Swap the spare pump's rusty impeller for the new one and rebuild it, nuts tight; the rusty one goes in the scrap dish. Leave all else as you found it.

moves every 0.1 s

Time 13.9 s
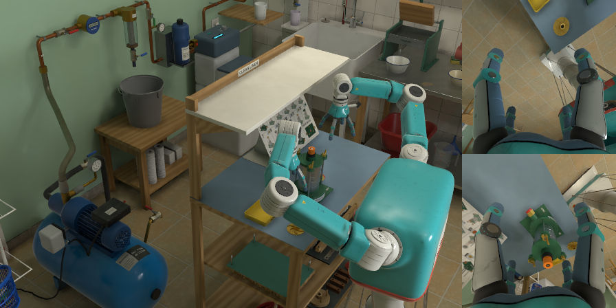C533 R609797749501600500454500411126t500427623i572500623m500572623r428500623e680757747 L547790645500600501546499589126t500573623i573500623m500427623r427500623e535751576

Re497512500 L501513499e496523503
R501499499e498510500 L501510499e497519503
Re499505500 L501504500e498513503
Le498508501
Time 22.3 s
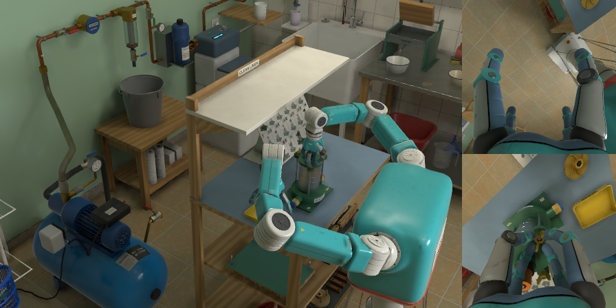C533 R580818717500600500406500534019t500484623i517500623m500516623r484500624e645777748 L532793616500600501546500589126t500573623i573500623m500427623r427500623e530757546

R501499500500446500500
R501497500500452500500
R502489500500477500500
R502481499500506500500
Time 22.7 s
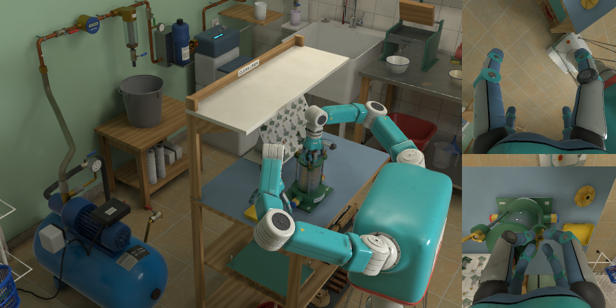C533 R581816717500600500401500486019t500484623i517500624m500516623r484500623e645778749 L532793616500600500546500589126t500573623i573500623m500427623r427500623e530757546

R501484499500531500500
R501493499500547500500e502491499
R501499500500553500500i500500499e502492499
R500498500500554500500i501500500
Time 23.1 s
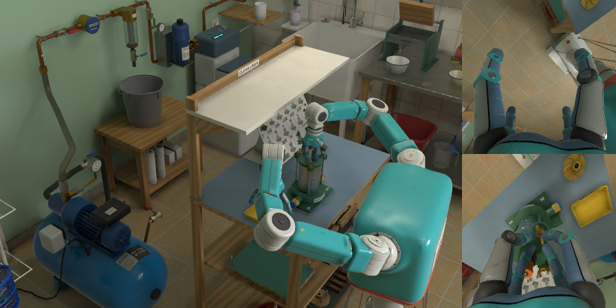C533 R581813717500600500415500552019t500484623i516500623m500516623r484500623e645774748 L532793616500600500546500589126t500573623i573500623m500427623r427500623e530757546

R500498499500554501500i501500500
R501499499500554501500
R501499500500554500500
R501498500500554500500
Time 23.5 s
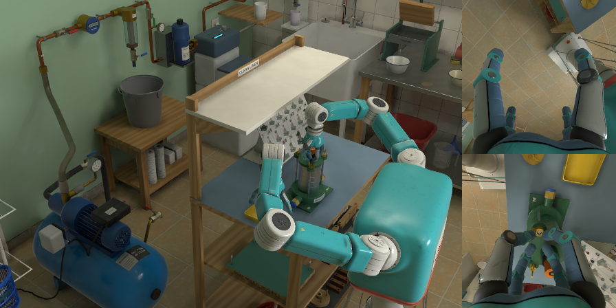C533 R581813717500600500479500598019t500484623i516500623m500516623r484500623e645773748 L532793616500600501546500589126t500573623i573500623m500427623r427500623e530757546

R501498499500554500500e502493499
R501499499500554501500
R501499499500554501500
R501498500499554500500
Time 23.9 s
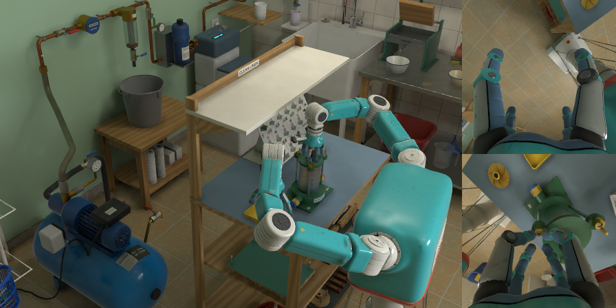C533 R581813717500600500556500583019t500484623i516500623m500516623r484500623e646770747 L532793616500600501546500589126t500573623i573500623m500427623r427500623e530757546

R500498500499554500500
R500499500500554500500e502493499
R501499499500554501500
R502498499500554501500
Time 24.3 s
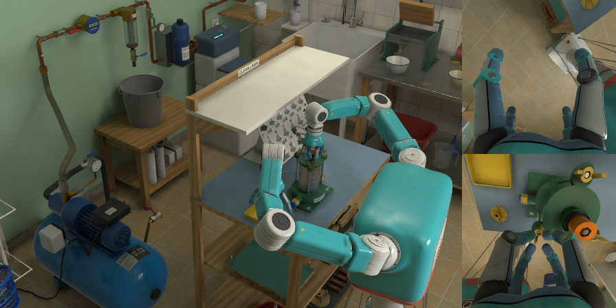C533 R580813717500600500597500526019t500484623i516500623m500516623r484500623e647768747 L532793616500600501546500589126t500573623i573500623m500427623r427500623e530757546

R501499500500554500500
R500499500500554500500
R500498499500554500500
R501498499500555500500e502492498
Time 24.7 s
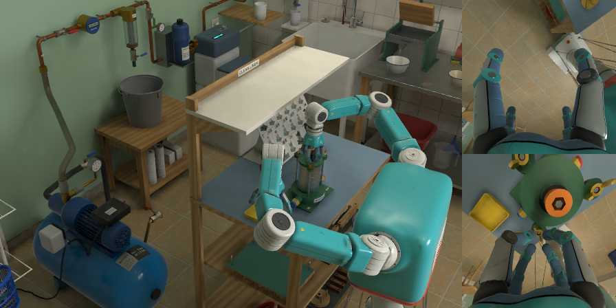C533 R581813717500600500580500439019t500484623i516500623m500516623r484500623e647766747 L532793616500600501546500589126t500573623i573500623m500427623r427500623e530757545

R501499499500554500500
R501499499499554500500
R501498500499554501500
R501500500500550501500
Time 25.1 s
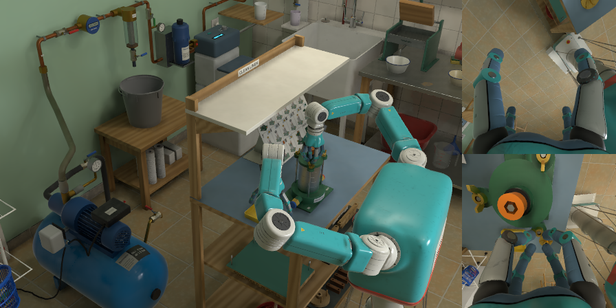C533 R580813717499600500512500401019t500484623i516500623m500516623r484500623e648764746 L532793616500600501546500589126t500573623i573500623m500427623r427500623e530757546

R501509500500532500500
R501516500
R501512499
R501504499
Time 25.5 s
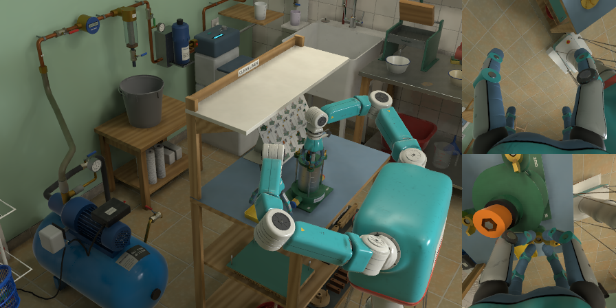C533 R581818717500600500493500400019t500484623i516500623m500516623r484500623e648765746 L532793616500600501546500589126t500573623i573500623m500427623r427500623e530757546

hold
hold
R500499500500477500500
R500499500500454500500t500499500e498502500
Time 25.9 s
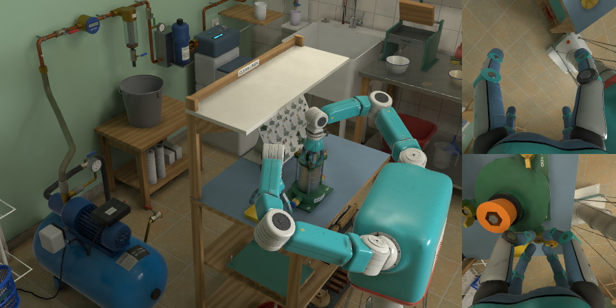C533 R581818717500600500516500401019t500484623i516500623m500516623r484500623e648766747 L532793616500600501546500589126t500573623i573500623m500427623r427500623e530757546

R501499501500445500500
R501498500501444500500
R501498500501445500500
R501499500500445500500
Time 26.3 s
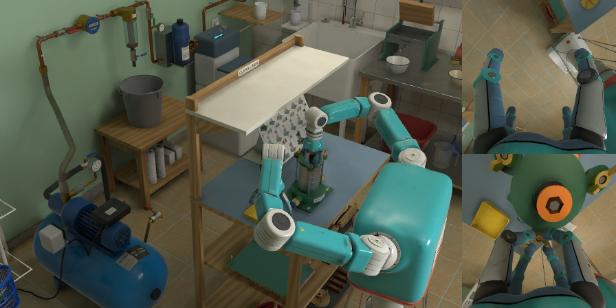C533 R580818717500600500583500445021t500483623i516500623m500517623r484500623e647767747 L532793616500600501546500589126t500573623i573500623m500427623r427500623e530757546

R501499500500444500500
R501498500501444500500t500501500e499501500
R501499500501444500500m500499500
R500499500500444500500
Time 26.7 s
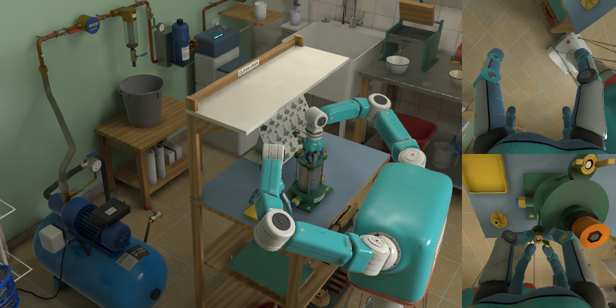C533 R581818717500600500597500525020t500483623i516500623m500517623r484500623e647769747 L532793616500600501546500589126t500573623i573500623m500427623r427500623e530757546

R500499500500444500500
R501499500500444500500
R501499499501445500500
R501499499501445500500t500501500
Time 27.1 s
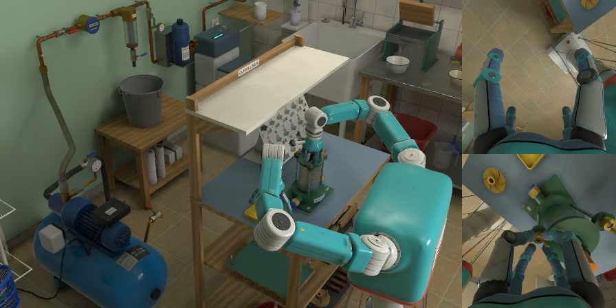C533 R580818717500600500546500589020t500483623i516500623m500517623r484500623e646772748 L532793616500600501546500589126t500573623i573500623m500427623r427500623e530757546

R501499500500444499500e499501500
R501499500500444499500
R501499500500445500500
R501499500500445500500
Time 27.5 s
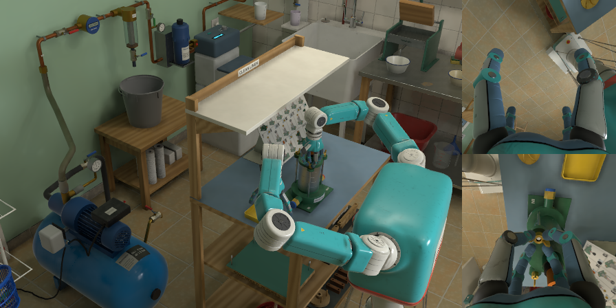C533 R580818717500600500476500597020t500483624i516500623m500516623r484500623e646773748 L532793616500600501546500589126t500573623i573500623m500427623r427500623e530757546

R501499500500444500500
R501499500500444500500
R501499500501444500500t500501499m500499499
R501499500501445500500e499502500
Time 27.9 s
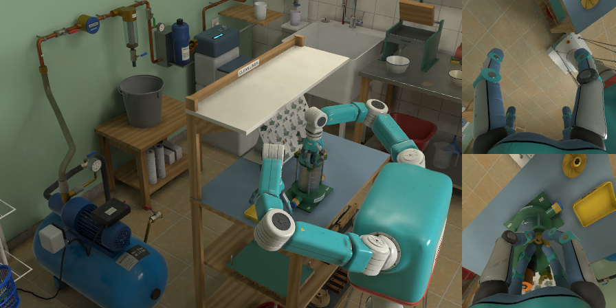C533 R580818717500600500407500538019t500484623i516500623m500516623r484500623e645776748 L532793616500600501546500589126t500573623i573500623m500427623r427500623e530757546

R501499500500444500500
R501497500500449500500
R501489500500475500500
R500481500500506500500
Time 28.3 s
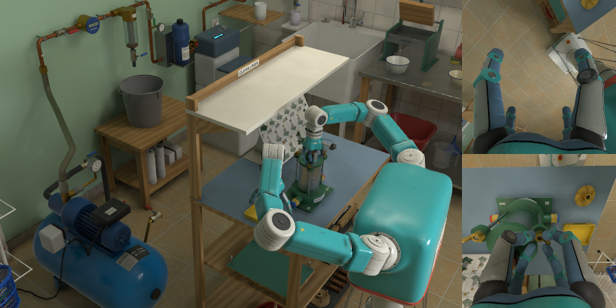C533 R581817717500600500401500485019t500484623i516500623m500516623r484500623e645776748 L532793616500600501546500589126t500573623i573500623m500427623r427500623e530757546

R500484499500531500500t500501500
R501493499500547500500m500500501
R501498500500553500500t500499500e502492499
R501498500500555500500
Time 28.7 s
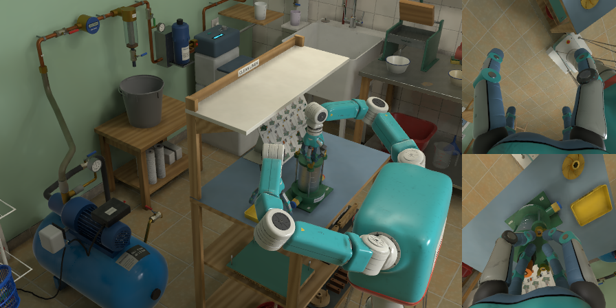C533 R580813717500600500410500544019t500484623i516500623m500516623r484500623e645773748 L532793616500600501546500589126t500573623i573500623m500427623r427500623e530757546

R501498499500554500500
R501499499500554501500
R500499500500555501500
R501499499500554500500
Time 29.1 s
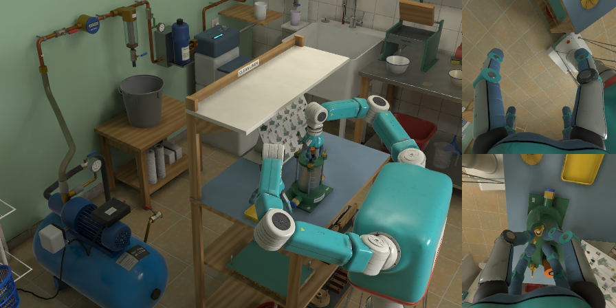C533 R580813717500600500481500598020t500483623i516500623m500516624r484500623e645771747 L532793616500600500546500589126t500573623i573500623m500427623r427500623e530757546

R501499499500554500500e502494499
R501498499500554501500
R501498500500555501500
R501499500499554500500
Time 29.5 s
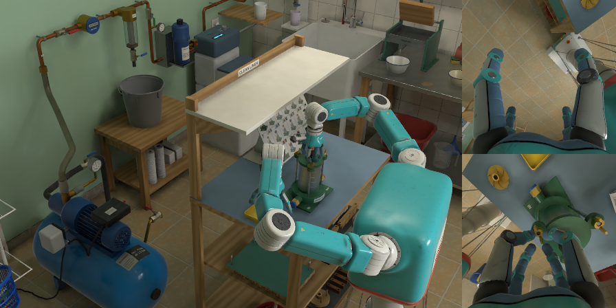C533 R580813717500600500558500581020t500483623i516500623m500516624r484500623e646769747 L532793616500600501546500589126t500573623i573500623m500427623r427500623e530757546

R501499500499555500500
R501498499500555500500e502491498
R501498499500555500500
R500498499500554501500
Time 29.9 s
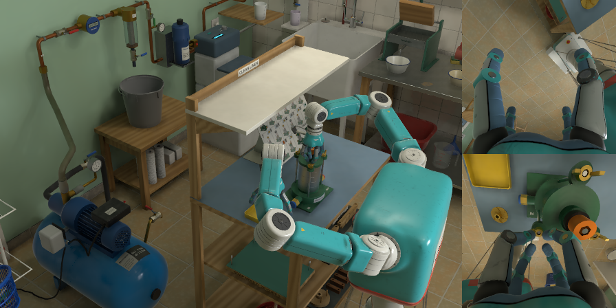C533 R580813717501600500597500523020t500483623i516500623m500516624r484500623e647766746 L532793616500600501546500589126t500573623i573500623m500427623r427500623e530757546

R500499500500554501500
R501499500500554500500
R501499499500554500500
R501499499500555500500
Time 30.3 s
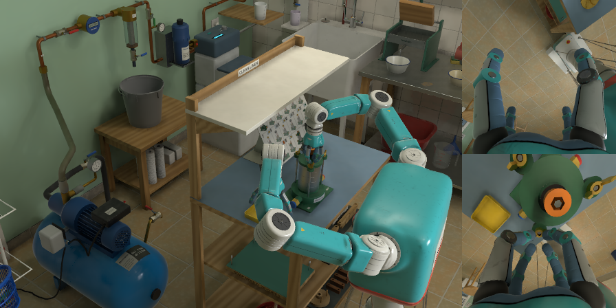C533 R580813717500600500583500445020t500483623i516500623m500516624r484500623e647764746 L532793616500600501546500589126t500573623i573500623m500427623r427500623e530757546

R501498500499554500500e502493498
R501498500499554500500
R501498500500555500500
R501501499500551500500
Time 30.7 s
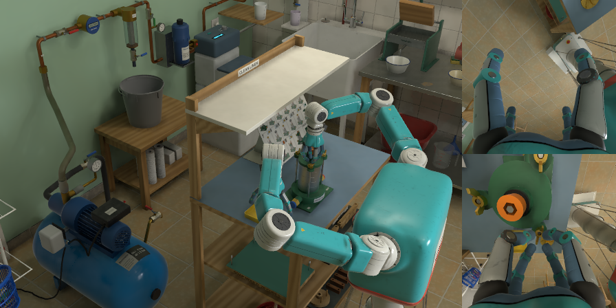C533 R580813717500600500508500400020t500483623i516500623m500516624r484500623e648762745 L532793616500600501546500589126t500573623i573500623m500427623r427500623e530757546

R500509499500532500500
R501516500500512500500
R501512500
hold
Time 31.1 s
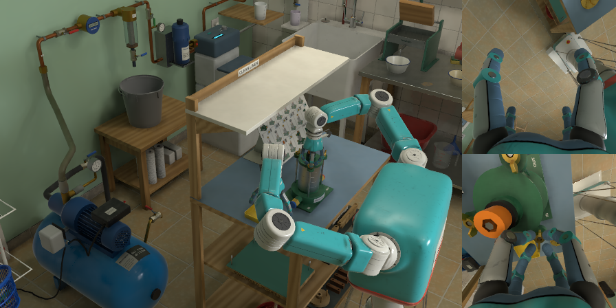C533 R580818717500600500488500401019t500483623i516500623m500516624r484500623e648763746 L532793616500600501546500589126t500573623i573500623m500427623r427500623e530757546

hold
Rt500500501 L500499500
R501500500500496500500
R501500500500476500500
R500499500500456500500e500502501
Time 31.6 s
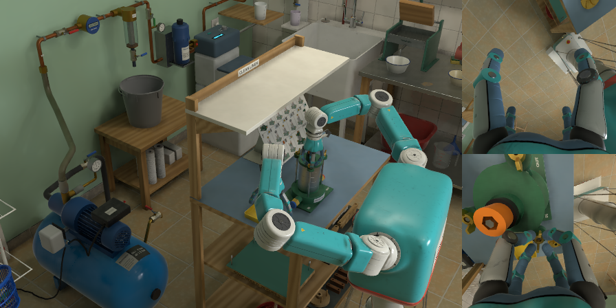C533 R581818717500600500503500400019t500484623i516500623m500516624r484500623e648764746 L532793616500600501546500589126t500573623i573500623m500427623r427500623e530757546

R500499500500446500500
R501498500500444500500
R501499500500445500500
R501499500500444500500
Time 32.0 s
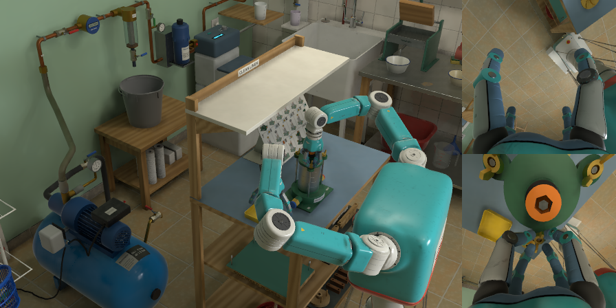C533 R580818717500600500575500434019t500484624i517500623m500516624r483500623e647766747 L532793616500600501546500589126t500573623i573500623m500427623r427500623e530757545

R501499500500444500500
R501499499500444500500e499502500
R501499499501444500500
R501499500501444500500i499500500
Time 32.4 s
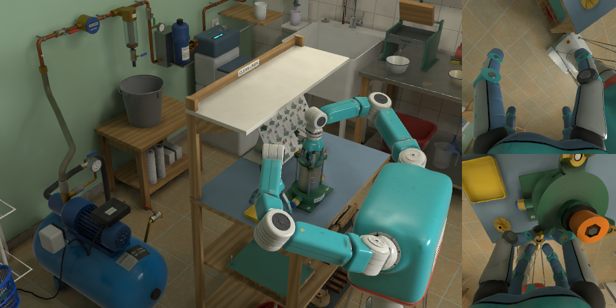C533 R580818717500600500599500511019t500484624i517500623m500516624r483500623e647767747 L532793616500600501546500589126t500573623i573500623m500427623r427500623e530758545

R501499500500444500500
R501499500500444500500i499500499
R501499500500445500500
R501499500501444500500e499501500
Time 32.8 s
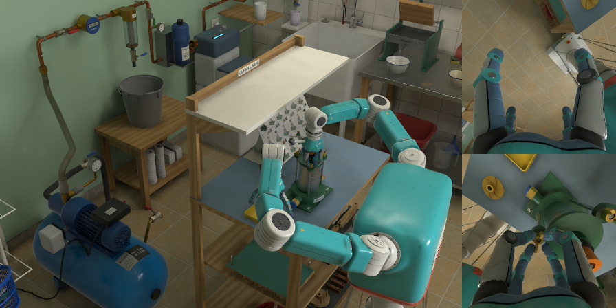C533 R580818717500600500567500575019t500484624i516500623m500516624r483500623e647770748 L532793616500600501546500589126t500573623i573500623m500427623r427500623e530757546

R501499500501444500500
R502499500500445500500
R501499500500445499500
R501499500500444500500i499500500
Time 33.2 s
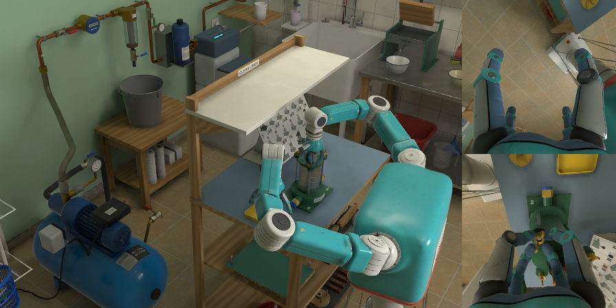C533 R581818717500600500490500600019t500484624i517500623m500516624r484500623e646772748 L532793616500600501546500589126t500573623i573500623m500427623r427500623e530757545

R501499500500444500500
R501499500501444500500
R501499499501444500500e499502500
R501499499500445500500
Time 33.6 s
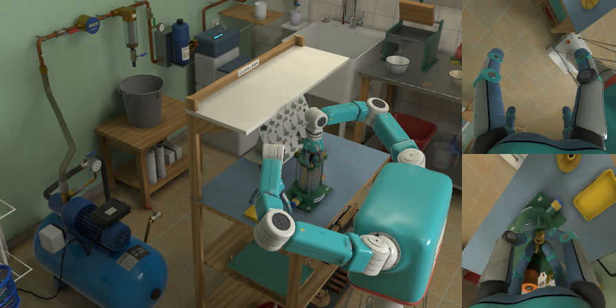C533 R580818717500600501414500551019t500484624i517500623m500516624r484500623e646774748 L532793616500600501546500589126t500573623i573500623m500427623r427500623e530757546

R501499499500444499500
R501497499500449499500
R501489499500475500500
R502481500500506500500i499500500
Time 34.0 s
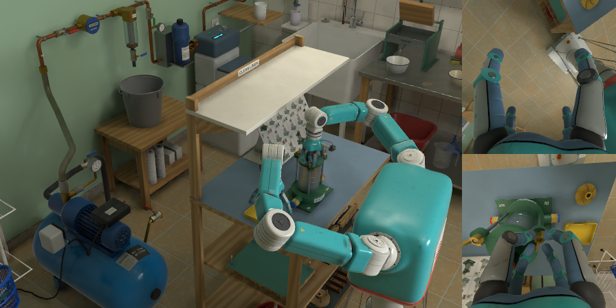C533 R580817717500600500401500489019t500484624i517500623m500516624r483500623e645775748 L532793616500600501546500589126t500573623i573500623m500427623r427500623e530758546

R502484500500531500500e501488498
R501493499500547501500
R500499499500554501500
R500499500500555500500i501500500
